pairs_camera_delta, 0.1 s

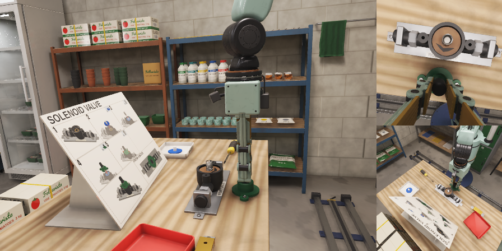R 152 120 738, 6 97 23, 26 -24 94, 28. Camera 362, -6 -97 -23

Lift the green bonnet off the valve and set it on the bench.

position x=-1 y=+0 z=-1 rotation rx=+0.0 ry=-0.1 rz=+0.1 grip=+17
